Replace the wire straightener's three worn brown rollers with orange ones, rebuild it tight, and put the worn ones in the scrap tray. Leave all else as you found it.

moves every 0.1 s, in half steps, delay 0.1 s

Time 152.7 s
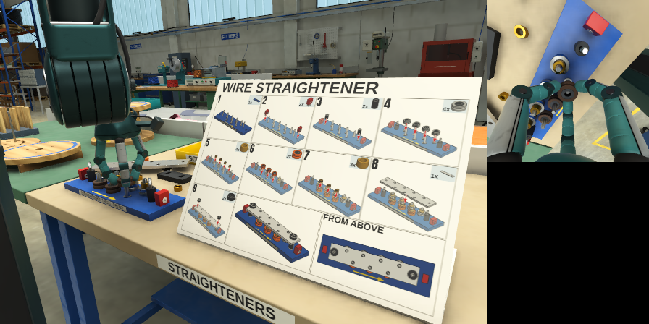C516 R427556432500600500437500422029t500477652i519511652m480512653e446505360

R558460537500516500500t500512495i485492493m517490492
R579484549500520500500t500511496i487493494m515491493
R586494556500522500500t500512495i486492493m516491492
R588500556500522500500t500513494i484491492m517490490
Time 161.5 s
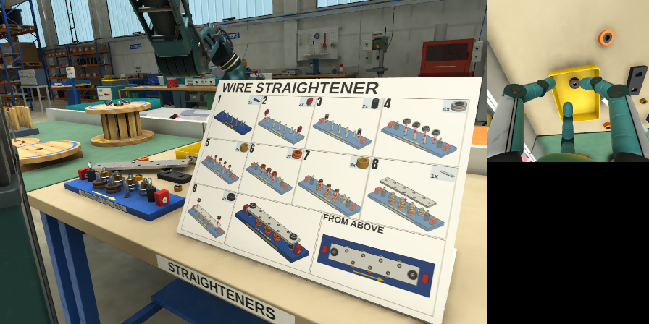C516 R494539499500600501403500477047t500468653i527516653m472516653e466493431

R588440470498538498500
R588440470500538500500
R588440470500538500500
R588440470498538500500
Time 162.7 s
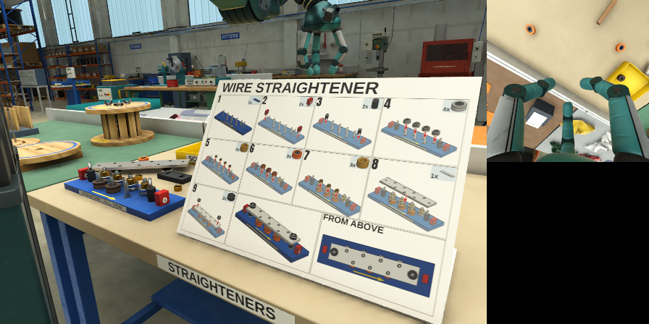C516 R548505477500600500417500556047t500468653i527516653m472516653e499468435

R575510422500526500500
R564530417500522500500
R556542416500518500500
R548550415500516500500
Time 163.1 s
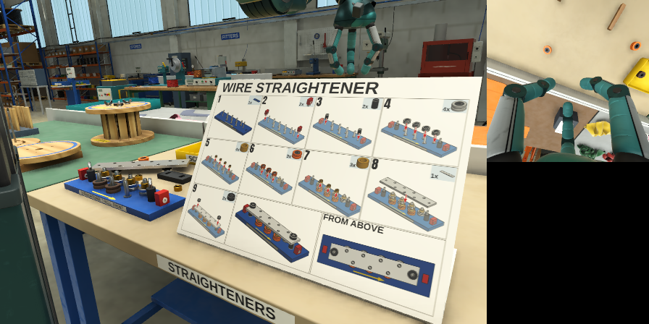C516 R564507462500600500430499571047t500468653i527516653m472516653e509468428

R542556414498514498500
R540558414498512498500
R540558416500510500500
R540558416500510500500
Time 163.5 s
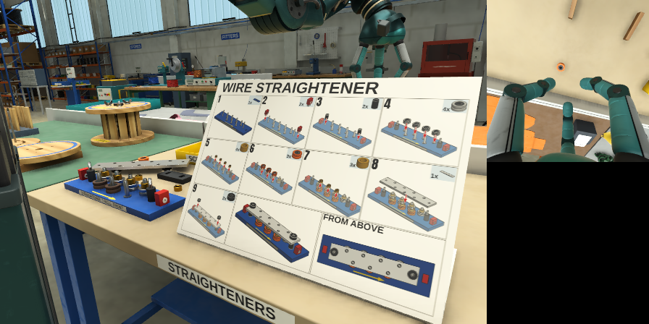C516 R573518444500600500437500578047t500468653i527516653m472516653e512477417

R540560414500512500500
R538560416500512500500
R540558416500512500500
R540558416498510498500
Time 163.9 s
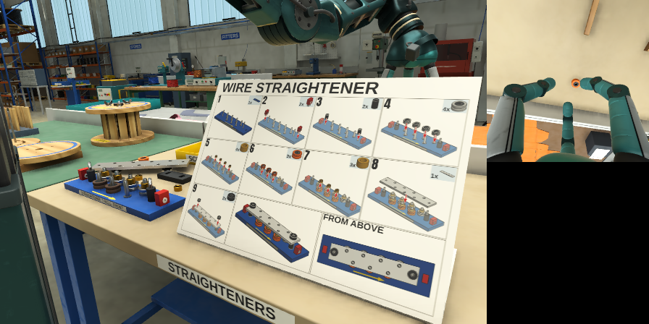C516 R581530427499600501444499583047t500468653i527516653m472516653e516482407

R540558416498510498500
R538558416500512498500
R537554422500512500500
R529540439500508500500
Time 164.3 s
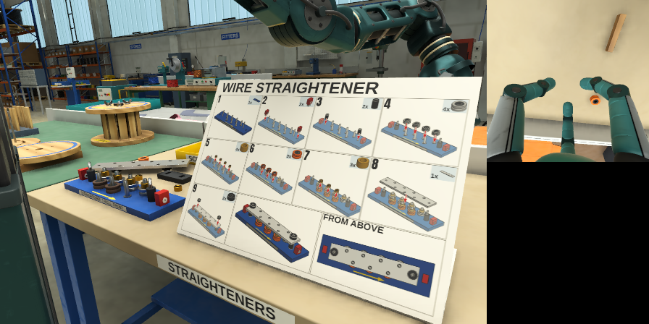C516 R589542410500600500450500587047t500468653i527516653m472516653e520482398

R521526460500504498500
R510514481500502498500
hold
hold
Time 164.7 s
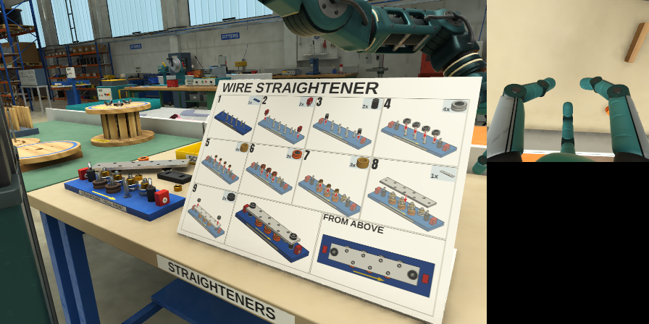C516 R593549400500600501454499589047t500468653i527516653m472516653e524479394

hold
hold
B501500501
B506500510
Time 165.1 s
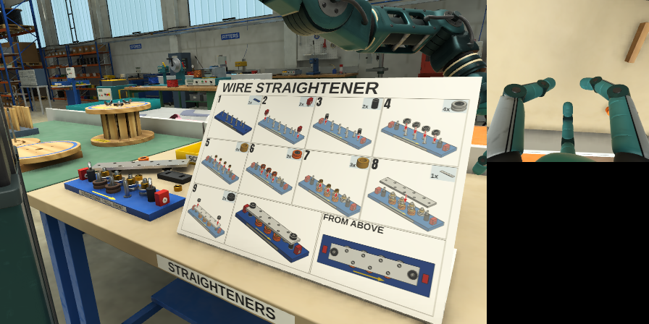C516 R593548400500600500454500589047t500468653i527516653m472516653e524478394

B515500527
R500500504 B525501547
R503504508 B532502562
R503506510 B536502568
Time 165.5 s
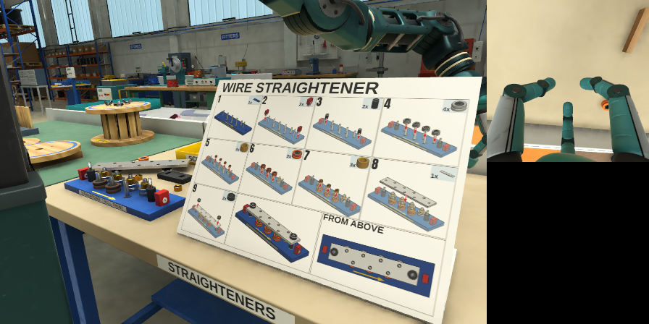C516 R594548412500600501449499586047t500468653i527516653m472516653e526479402

B535502564
B530502555
R496496496 B521501540
B511501519
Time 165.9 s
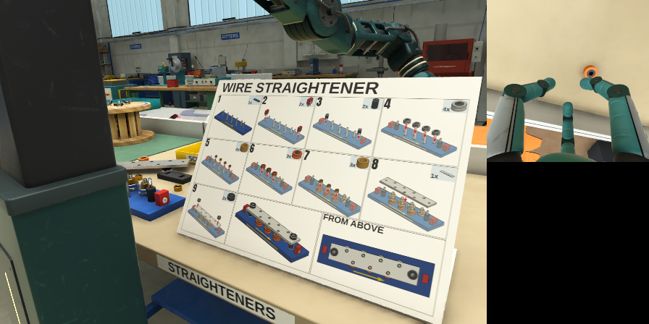C516 R594549449500600500434500575047t500468653i527516653m472516653e528479426

R499496492
hold
R501498494
hold
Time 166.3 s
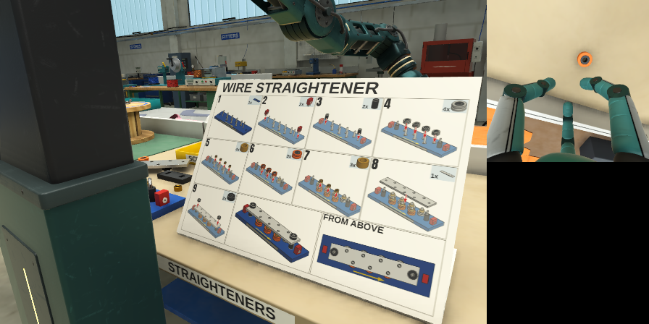C516 R593548455500600500432500573047t500468653i527516653m472516653e528479430

hold
hold
hold
hold
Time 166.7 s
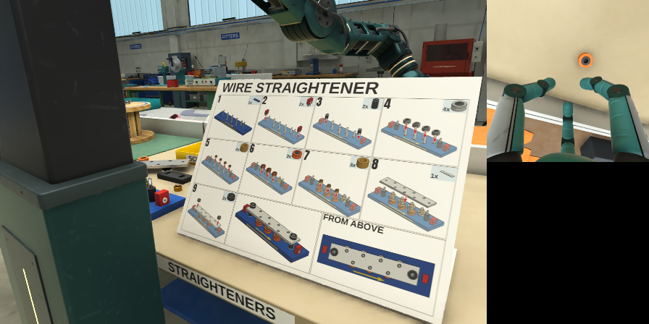C516 R593549454500600500432500573047t500468653i527516653m472516653e528479430

R489508495500504500500 B500500500
R475520491500508500500
R456536483500514500500
R444546480500518500500
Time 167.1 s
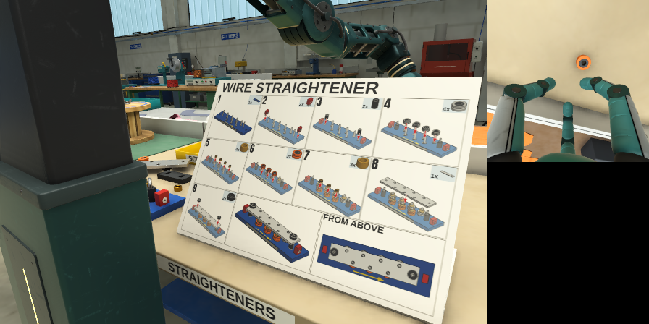C516 R591550453500600500434500575047t500468653i527516653m472516653e526482429

R448550480500516500500
R464548484500512500500
R483546490
R494546497
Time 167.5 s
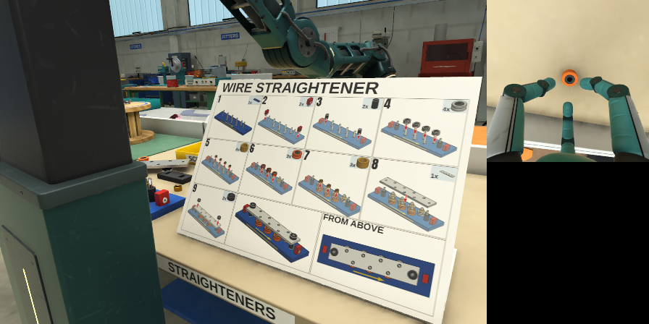C516 R581560450500600500442500582047t500468653i527516653m472516653e519492425

R500540502
R500532502
R500518500
hold
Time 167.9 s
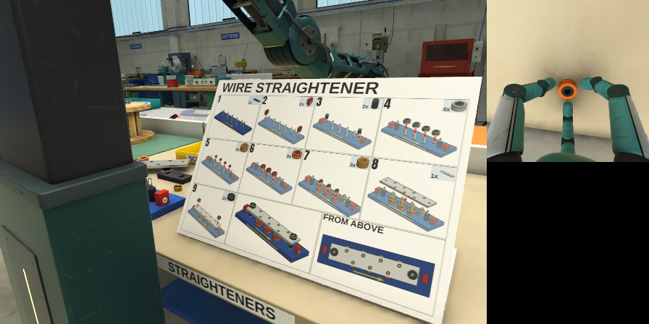C516 R581568449500600500443500582047t500468653i527516653m472516653e520491426

hold
Rt500504500i497498500m504498500
Rt500506500i495497500m506497500
Rt500506500
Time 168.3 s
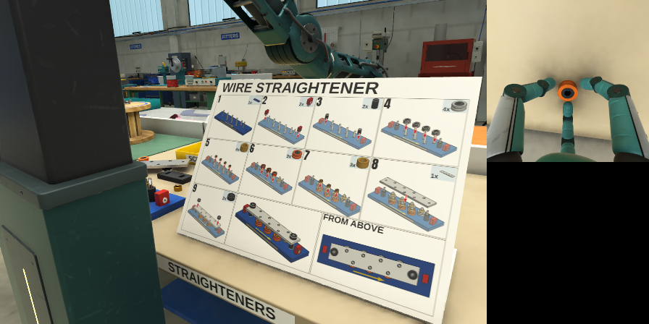C516 R581569449500600500443500582046t500469653i527516653m473516653e520490427

Rt500506500i495497500m506497500
Rt500506500i495497500m506497500
Rt500506500i495497500m506497500
Rt500502500i499499500m502499499
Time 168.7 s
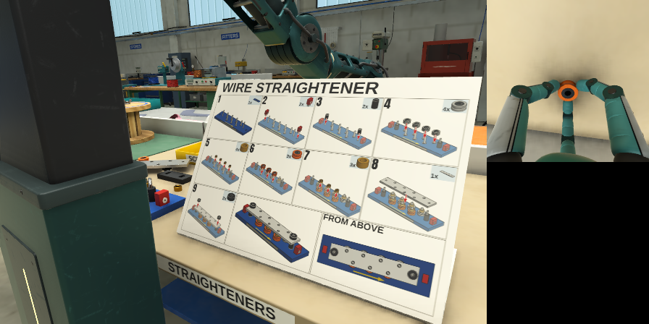C516 R581569449500600500443500582031t500476653i521512653m479512653e520490426

R500498500t500507497i492495496m509495495
R500486500500502500500t500512494i485491492m516491491
R500464502t500516492i480488489m521488488
R493434505500498500500
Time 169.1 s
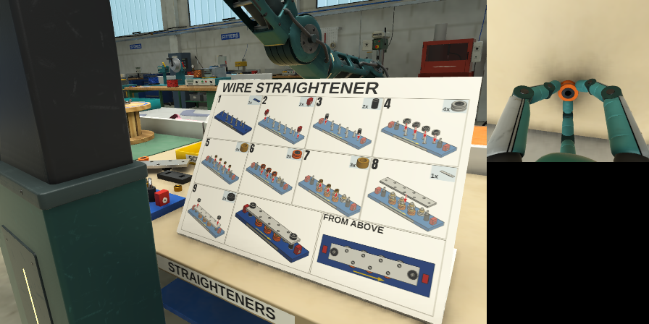C516 R581568449500600500443500582028t500478653i520511652m481511653e520490426

R483414512500496500500
R464412530500490500500
R447424546500486502500
R431446561498482502500
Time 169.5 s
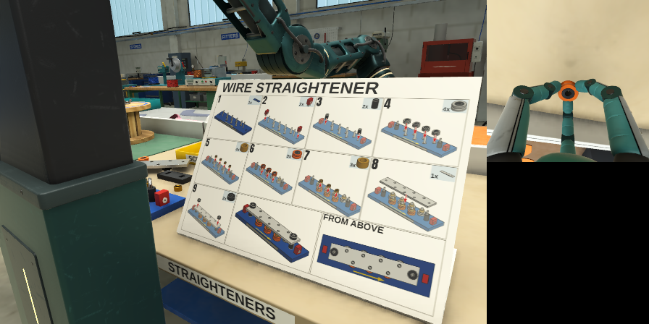C516 R577552452501600501441500581027t500479652i519511652m481511652e515495425

R424464570498480500500
R419474574500478500500
R418478571500478502500
R418478571500478502500
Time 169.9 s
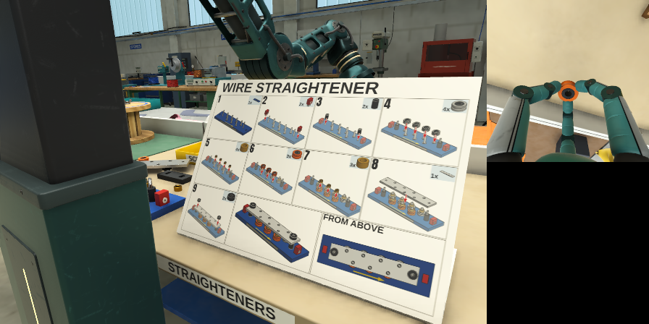C516 R563544466501600500430500572027t500479652i519511652m481511652e506498430

R420478572500478502500
R419478574500478500500
R419480574502480500500
R419480574502480500500
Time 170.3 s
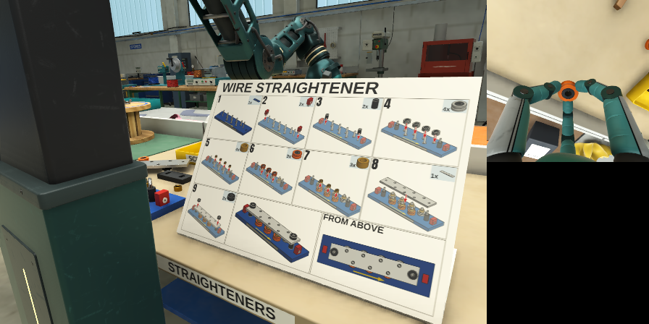C516 R546539480500600500420501560027t500479652i519511652m481511652e498498437

R420480572500478502500
R418478571500478502500
R420478572500478502500
R420478572500478500500
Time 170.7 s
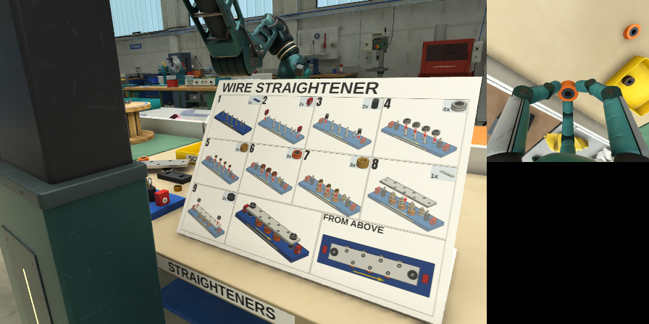C516 R529535495500600500412500547027t500479652i519511652m481511652e490494444

R420478572500478500500
R420478572502480500500
R418478571502478502500
R416480569502476502500
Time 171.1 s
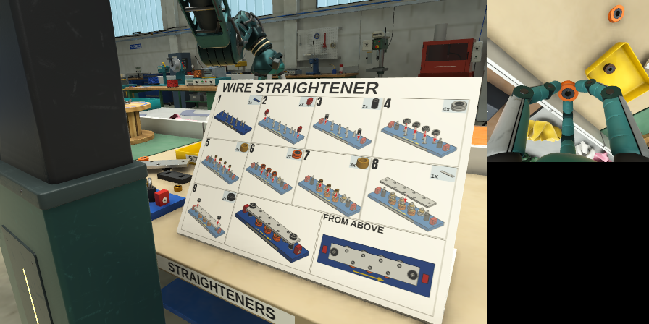C516 R513531510500600500406500534027t500479652i519511652m481511652e482488453

R413482563500474500500
R408486546500470500500
R404490528502466500500m520489490
R407500500502462500500
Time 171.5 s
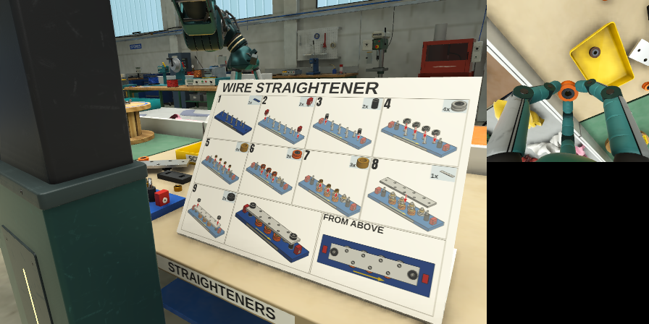C516 R495527522500600499401500515027t500479652i519511652m481511652e473480460

R414506474502462500500
R425516447500462500500
R433520430500462502500
R441526417500462502500
